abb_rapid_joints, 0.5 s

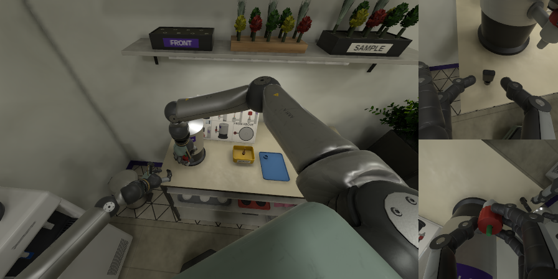R joints 90 21 -107 86 -73 -9 58, 586 -116 167, 15 -7 -99, -12 99 -9, 32, tips 0 -22 145, 23 13 144, 0 28 147, -23 15 145. L joints 29 34 -60 94 -18 -25 139, 597 15 85, 57 -55 -61, -69 -72 1, 39, tips 0 29 145, 23 -96 135, 0 -28 146, -23 -103 129. Torso joints 854. Base. Head -25 47. Camera 129 -33 781, 62 -28 -73, -42 -91 0
T_ROB_R: MoveAbsJ [89.9,20.8,-107.3,86.3,-72.5,-8.6,58.2], vmax, fine, tool0;
T_ROB_R: g_MoveTo 32.3;
T_ROB_R: Set_thumb [0.0,-22.2,144.7];
T_ROB_R: Set_index [23.0,13.3,144.3];
T_ROB_R: Set_middle [0.0,27.8,146.9];
T_ROB_R: Set_ring [-23.0,15.1,145.1];
T_ROB_L: MoveAbsJ [29.2,33.6,-59.6,93.8,-18.4,-25.2,138.8], vmax, fine, tool0;
T_ROB_L: g_MoveTo 39.3;
T_ROB_L: Set_thumb [0.0,29.3,145.1];
T_ROB_L: Set_index [23.0,-95.5,135.2];
T_ROB_L: Set_middle [0.0,-27.7,146.4];
T_ROB_L: Set_ring [-23.0,-102.7,128.9];
Set_torso [854.4];
Set_base [0.0,0.0,0.0];
Set_head [-24.6,46.8];

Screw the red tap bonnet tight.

T_ROB_R: MoveAbsJ [90.0,20.7,-107.3,86.8,-72.5,-9.2,81.0], vmax, fine, tool0;
T_ROB_R: g_MoveTo 17.8;
T_ROB_R: Set_thumb [0.0,-5.1,137.6];
T_ROB_R: Set_index [23.0,15.0,145.1];
T_ROB_R: Set_middle [0.0,10.7,142.7];
T_ROB_R: Set_ring [-23.0,10.6,142.4];
T_ROB_L: MoveAbsJ [29.3,33.6,-59.7,93.8,-18.6,-25.2,139.0], vmax, fine, tool0;
T_ROB_L: g_MoveTo 39.1;
T_ROB_L: Set_thumb [0.0,29.4,145.0];
T_ROB_L: Set_index [23.0,-99.5,131.6];
T_ROB_L: Set_middle [0.0,-27.8,146.3];
T_ROB_L: Set_ring [-23.0,-103.0,128.6];
Set_torso [852.9];
Set_base [0.1,-0.1,0.0];
